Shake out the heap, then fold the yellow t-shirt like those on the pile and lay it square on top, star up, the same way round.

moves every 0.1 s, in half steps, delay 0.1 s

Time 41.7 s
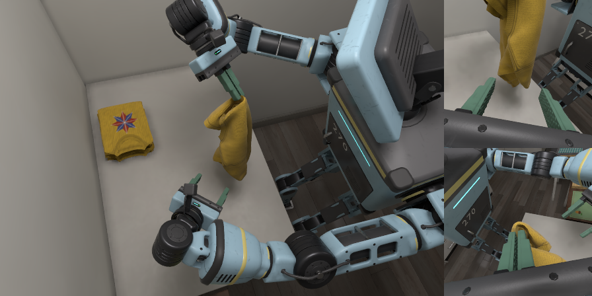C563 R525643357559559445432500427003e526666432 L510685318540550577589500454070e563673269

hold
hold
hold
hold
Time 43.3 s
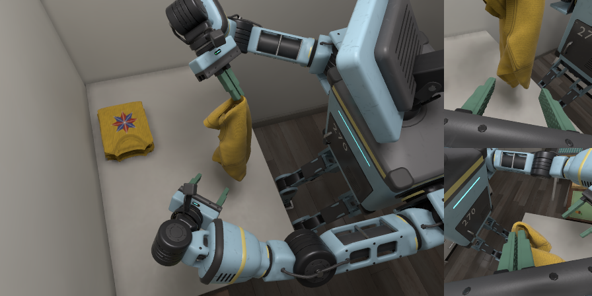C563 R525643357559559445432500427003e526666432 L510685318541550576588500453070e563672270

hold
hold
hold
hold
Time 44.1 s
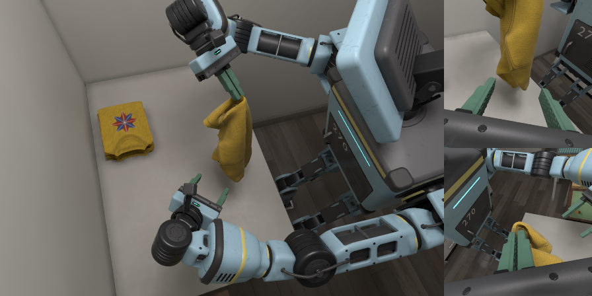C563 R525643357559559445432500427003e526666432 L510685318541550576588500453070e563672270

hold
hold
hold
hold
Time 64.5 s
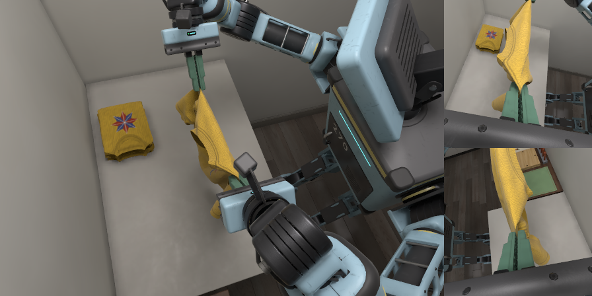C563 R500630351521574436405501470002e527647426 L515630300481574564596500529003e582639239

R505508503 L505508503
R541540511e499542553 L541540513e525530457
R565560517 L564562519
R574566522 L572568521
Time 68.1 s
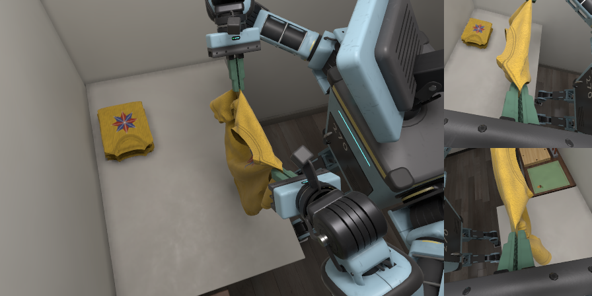C563 R524639358520574436404500471002e530656443 L540639308480574564596500529003e592645227

hold
hold
hold
hold
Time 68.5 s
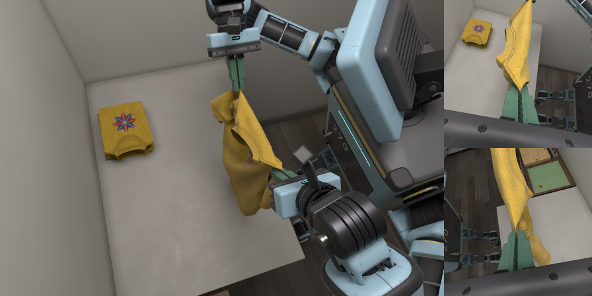C563 R524639358520574436404500471002e530656443 L540639308480574564596500529003e592645227

hold
hold
hold
hold
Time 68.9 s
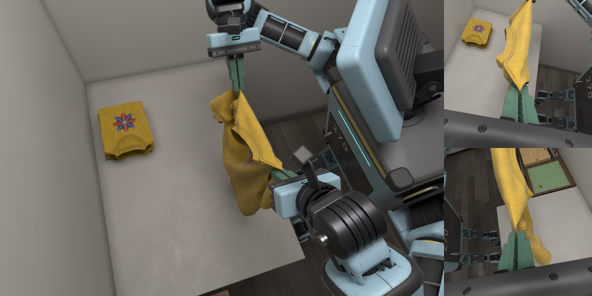C563 R524639358520574436404500471002e530656443 L540639308480574564596500529003e592645227

hold
hold
hold
hold
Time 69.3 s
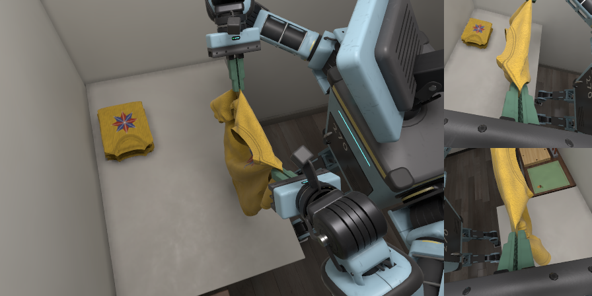C563 R524639358520574436404500471002e530656443 L540639308480574564596500529003e592645227

hold
R517494506 L517496506
R536490513497502501500 L536490513500498500500
R553486519497504501500e516492532 L553486519502496501500
R565484522498504499500e519488535 L565486522504496502500
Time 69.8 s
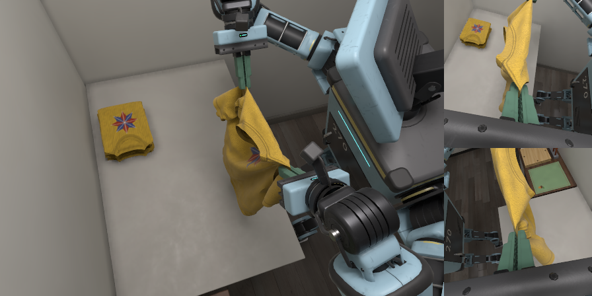C563 R529638360519574435404500472002e531656445 L545638310480574564595500530003e593644226

R571480523496504498500 L570484525504496502500
R574482522496504498500 L572484525502494501500
R575480524496504498500 L575482524502494501500e528478489
R573480524496504498500 L575482524503496499500e528478489
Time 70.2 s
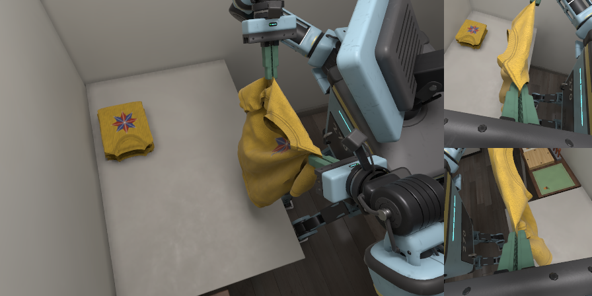C563 R545634365517572433403499476003e535654452 L561634315476573564594501535003e599641223

R567482523498504499500 L567484523503498499500e522476495
R558486519498502499500 L557488520502498501500e518482495
R544488514498502499500 L543490516502498501500
R531492510499502497500 L531494510503498499500
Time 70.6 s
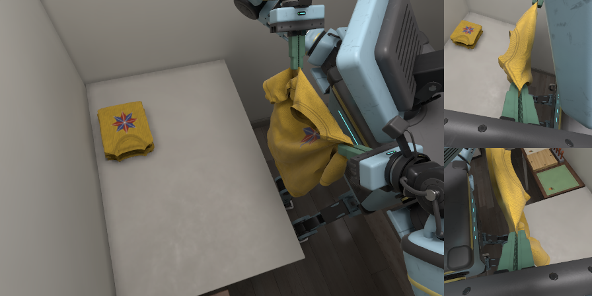C563 R559631370515571431402499479003e539651457 L575631320474571565593501537003e604636222

R515494505 L515494505
hold
R500500500
hold
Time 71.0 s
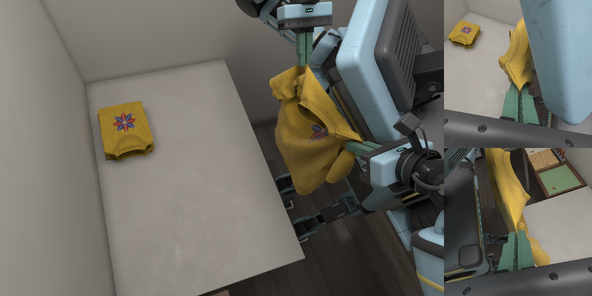C563 R562630371515571431402500479003e540650458 L578630321474571565593500538003e605635222

hold
R500502500 L500502500
R498510499e500508504 L498510499e496510498
R496516498e497516501 L498518499e494516499
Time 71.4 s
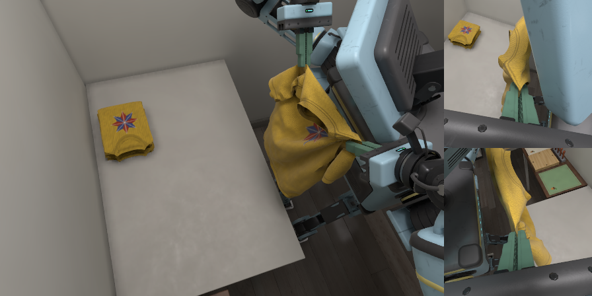C563 R562631371515571431402500479003e540650458 L578631321474571565593500537003e605635222

R500512500e496514498 L500512500e496514500
hold
hold
R502496501
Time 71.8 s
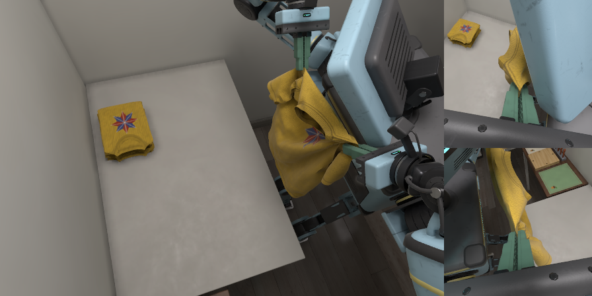C563 R562633371515571431402500479003e539652458 L578633321474571565593500538003e604638222

L500502500
hold
hold
hold
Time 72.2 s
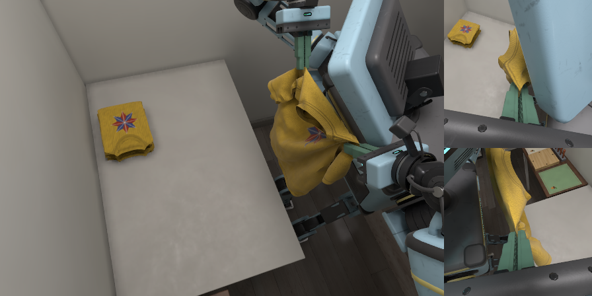C563 R562633371515571431402500479003e539652458 L578633321474571565593500537003e604637222

hold
hold
hold
hold
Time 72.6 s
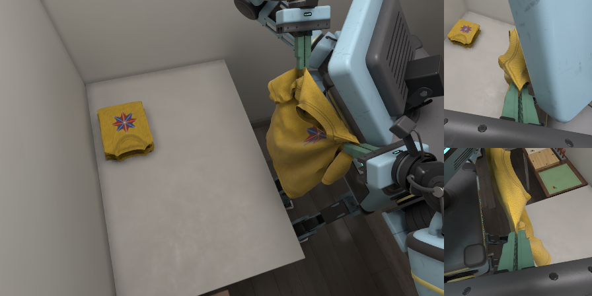C563 R562633371515571431402500479003e539652458 L578633321474571565593500537003e604637222

hold
hold
hold
hold
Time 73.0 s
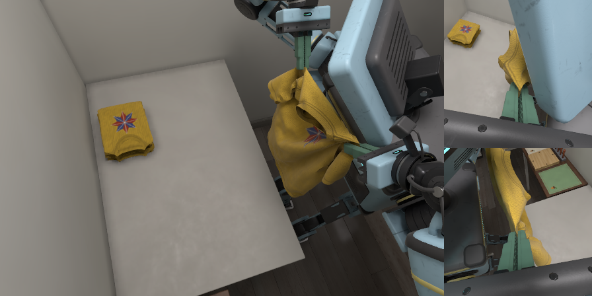C563 R562633371515571431402500479003e539652458 L578633321474571565593500537003e604637222

hold
hold
hold
hold
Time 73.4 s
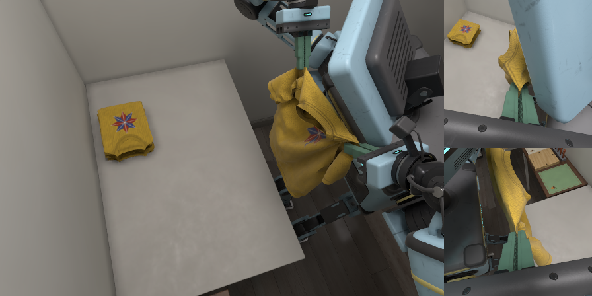C563 R562633371515571431402500479003e539652458 L578633321474571565593500537003e604637222

hold
hold
hold
hold
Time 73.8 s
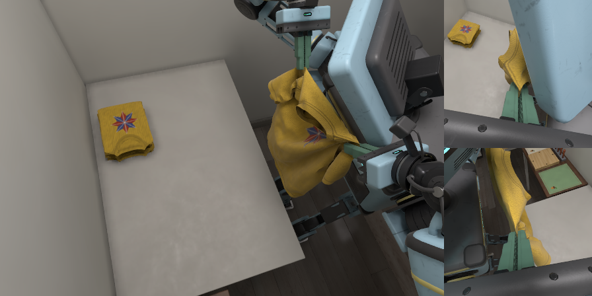C563 R562633371515571431402500479003e539652458 L578633321474571565593500537003e604637222

hold
hold
hold
hold
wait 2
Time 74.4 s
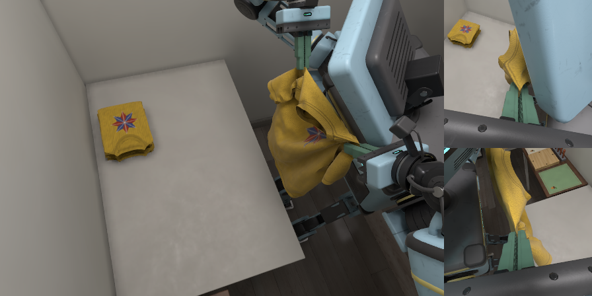C563 R562633371515571431402500479003e539652458 L578633321474571565593500537003e604637222

hold
hold
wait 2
R500518500 L500518500
R500538500 L500540500
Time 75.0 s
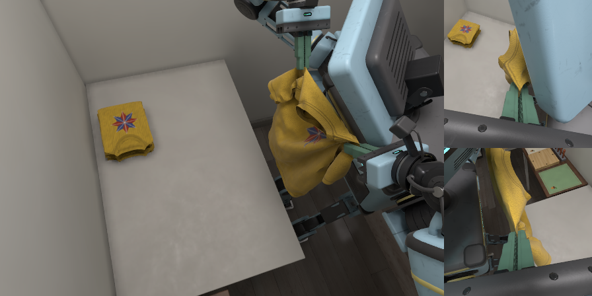C563 R562633371515571431402500479003e539652458 L578633321474571565593500537003e604637222

R500554500 L499556497
R498564499499500502500 L499562497
R496568498 L497566496
R494568499502500501500 L493566497e511532485
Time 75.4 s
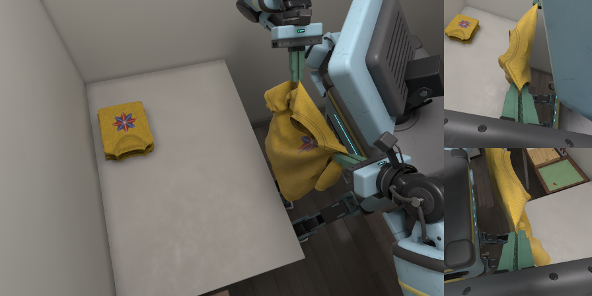C563 R562646371514571431402500479003e542659464 L578646320474571566593500537003e605644219

R478566494504500500500 L477566493496500498500e506530487
R463564489506500501500 L463564489495498497500
R453564487506502501500 L454562485495498497500
R451556486505502503500 L450554483494498499500
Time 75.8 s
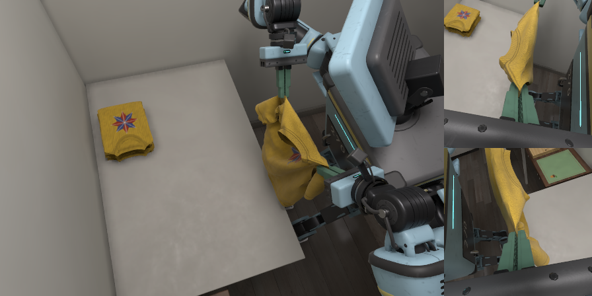C563 R556660369515573433402500479003e545667468 L572660319474573564593500538003e606651216

R451554486508502502500 L450552483494498499500
R449552487508504502500 L450550483493498497500
R445550485505504503500 L447548481493496497500
R443550484505504503500e494516488 L444548482495496497500
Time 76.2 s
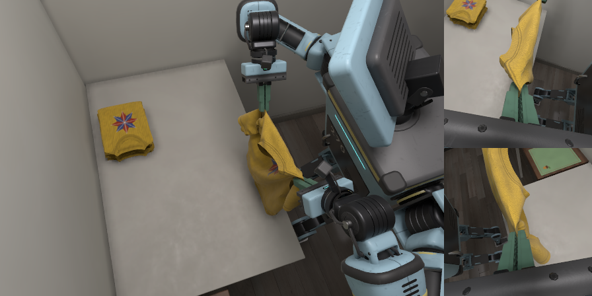C563 R545672366513576436402500481003e544672466 L561672315475576560592500539003e604658216

R446548483508504502500 L444546482495496497500
R446548483508504502500 L444546482494496499500
R443550484508504502500 L444550482495496497500
R444548487507504503500 L444546482495496497500
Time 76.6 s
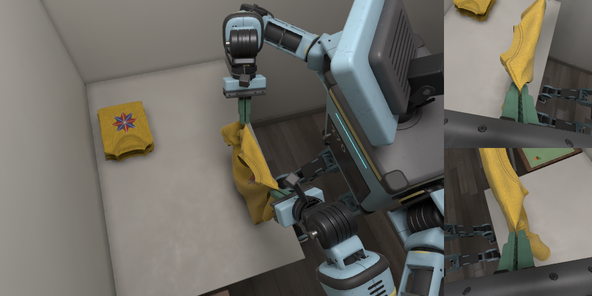C563 R532682361511579440401500483003e541676462 L548683311475579556591500541003e601663218

R447550486505502503500 L446548483494498499500
R448550484506502501500 L449548482494498499500
R448552484506502501500 L449550482495498497500e483512512
R449552487505504503500 L449550482495498497500
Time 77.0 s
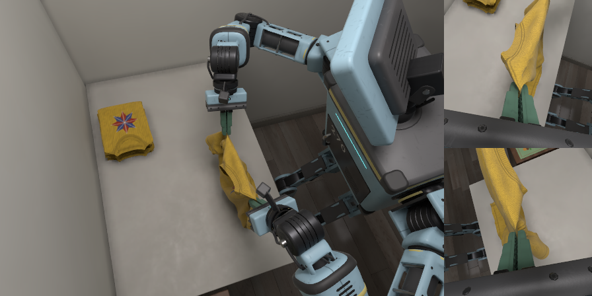C563 R520693358509582443401500484003e538681456 L536693308476582552590500543003e597668220

R449552487505504503500 L448550484495498497500
R450552485506502501500 L448550484495496497500
R450552485506502501500 L448550484
R451550486505502503500 L450550483496498500500
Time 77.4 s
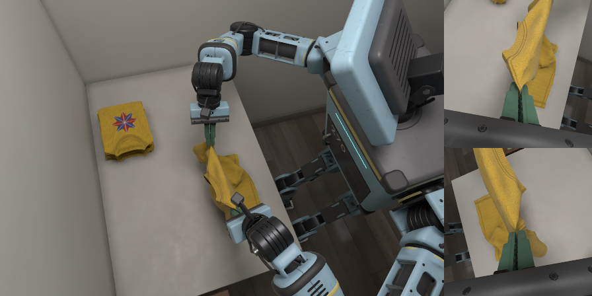C563 R509705354508584447401501486003e536685451 L524705304476584548590500544003e592672224

R455546487504502502500 L456546486495498497500
R460540490504502502500 L461538488495498497500
R470532493504502502500e493502483 L469530490
R478522494 L479522492497498501500
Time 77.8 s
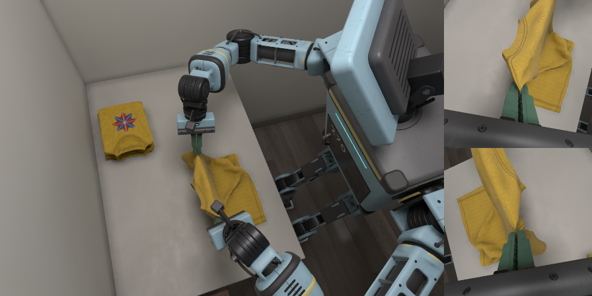C563 R499715351507586449401500487003e533689445 L515714301478586545589500545003e588676228

R488510497 L491512496
L496504498
hold
hold
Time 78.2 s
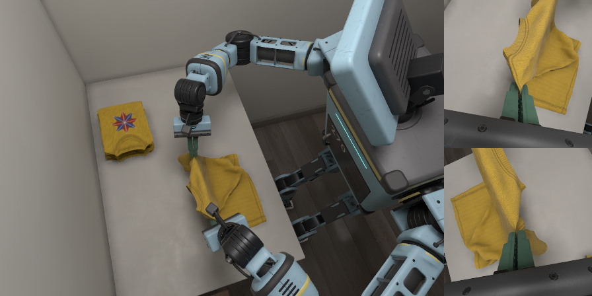C563 R497717351506586449401500488003e533689443 L513717300477587544589500546003e587677229

hold
hold
hold
hold
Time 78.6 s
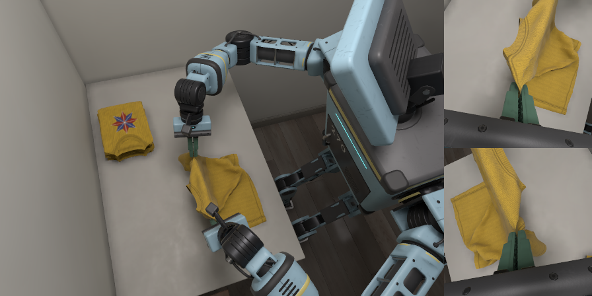C563 R497716351506586449401500488003e533689443 L513717300477587544589500546003e587677229

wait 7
R500498500 L500498500
Re494504499 Le497498496
R500498500e492510498 L500496500e495504496
R500498500e490518498 Le494514495
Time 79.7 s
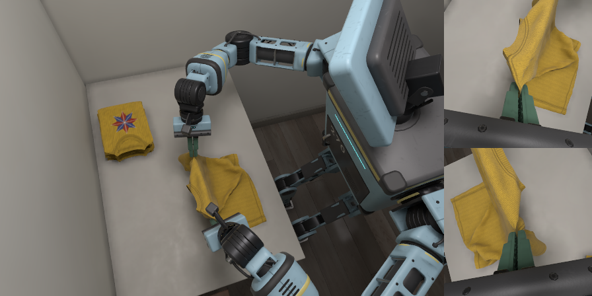C563 R497717351506586450401500488003e532689443 L513717300477587544589500546003e587677229

Re488518497 Le494516495
Re486522496 Le491522496
Re486524496 Le491524496
Re486526496 Le491524496
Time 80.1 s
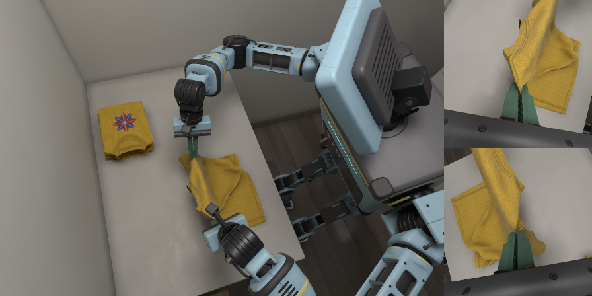C563 R497716351506586450401500488003e530694443 L513717300477587544589500546003e585681228

R501496498e486524493 L500498500e490524498
Re486524493 Le490524498
Re488524492 Le491524500
R498500499e490522493 Le491520500
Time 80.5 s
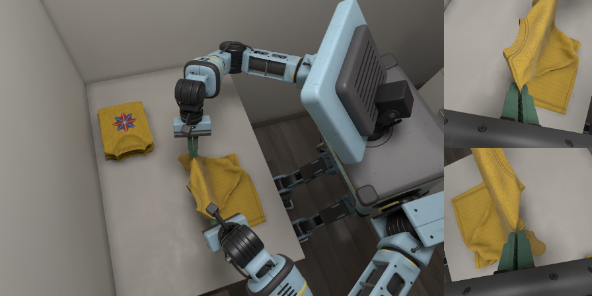C563 R497716351506586450401499488003e527699442 L513717300477587544589500546003e583686227

Re490520493 L499500502e493518501
Re492518494 Le494518499
R500500500e494512495 L500502500e496512500
R501502498e495508497 Le498508499
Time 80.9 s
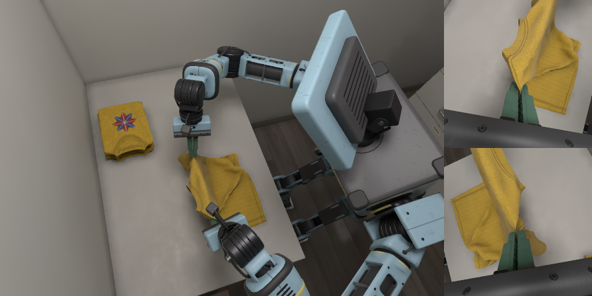C563 R497716351506586450401499488003e525704441 L513717300477587544589500546003e581691227

Re498508499
hold
hold
hold
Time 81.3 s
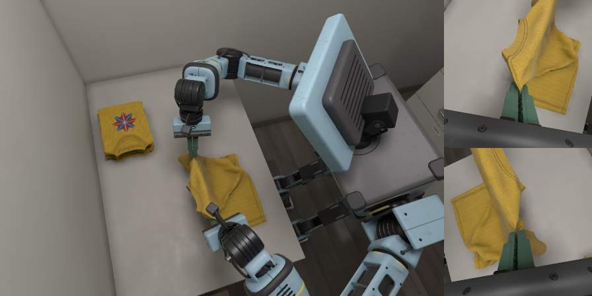C563 R497716351506586450401499487003e525705440 L513717300477587544589501546003e581691227

hold
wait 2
R485506499503506499500 L487510498
R467512495504512500500 L475520497499498497500
R452518493504516500500 L462530495497498496500
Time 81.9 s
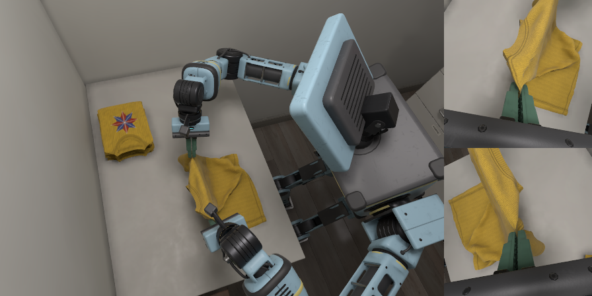C563 R495717350505587451400500490003e524705440 L511718300477587544589500546003e581692227

R444522491504518500500 L456536495495498497500
R440526491506520501500 L452540493495498497500
R440528491506522501500 L451540492495496497500
R438530491506524501500 L448542493495496497500
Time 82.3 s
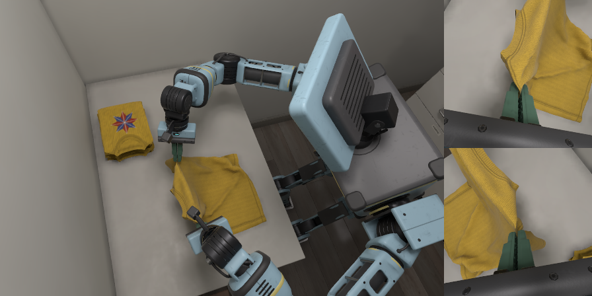C563 R482722348499589454400501504003e522705434 L501726299479589541588499547003e576694232

R438530491508526502500 L450542494495496497500
R440532491509526500500 L450542494495496497500
R443532490507526499500e492492465 L452542493495496497500
R448534493506524501500 L458540495495496497500
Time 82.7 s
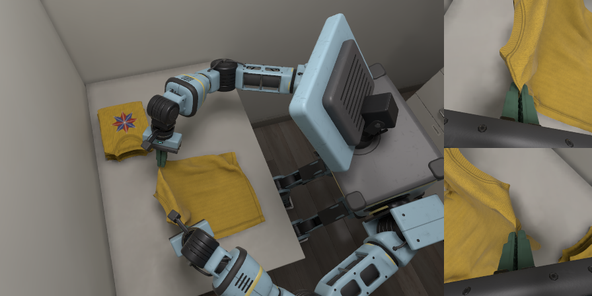C563 R469729346491591460403501523003e520705426 L490735297480591537587499550003e569697240

R456530495506522501500 L462534495494498499500
R467522495504518500500 L470526497494498499500
R475516497502512501500 L481518498
R487510498502506501500 L490510498
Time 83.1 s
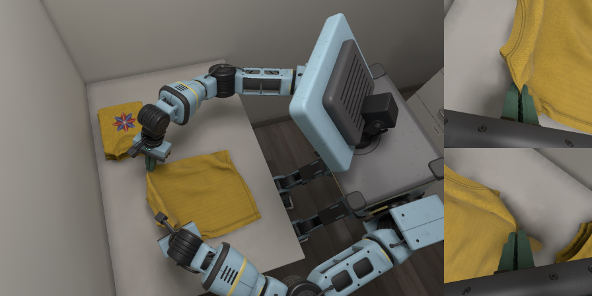C563 R460735344486593465407501538003e519704419 L483742297481593532586500551003e565698248

hold
hold
hold
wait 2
R496510498500498500500 L495508497
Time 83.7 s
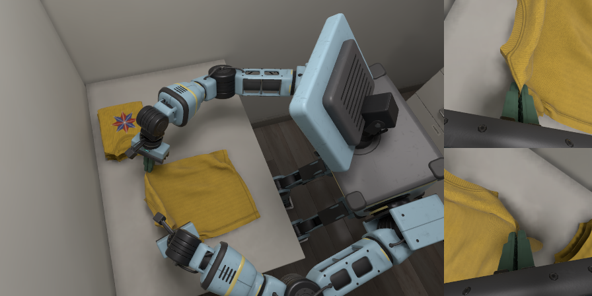C563 R459736344485593466408500539003e519704418 L482743296481593532586500551003e564699250

R491520496500496500500 L487514494498500499500
R487532494500494500500 L481522493497500496500
R486538493500492500500 L477524492
R487542494500490500500 L478530490496500498500
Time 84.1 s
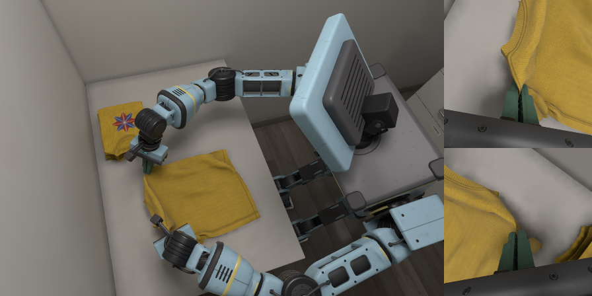C563 R457740343487593465407500536003e519706416 L479746295482593531586500551003e562699253

R492542494500490500500 L479530488
R494546495500488500500 L481532489
R496546494500488500500 L481532489
R499542493500488500500 L483530490
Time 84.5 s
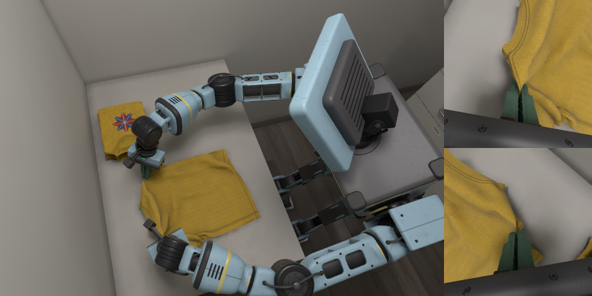C563 R455749342490593464404500529003e519709412 L475753293483594530586500551003e560701259

R500534496500488500500 L486526491
R502526496500492500500 L492522494
R502520496500494500500 L495516497
R501512498
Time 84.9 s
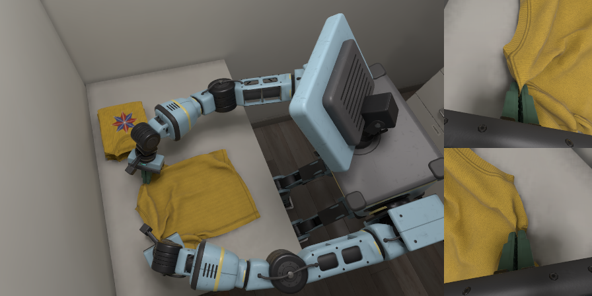C563 R455757340493593463402501521003e520712409 L472759291483594530586500551003e558703265

L498502499
hold
hold
hold
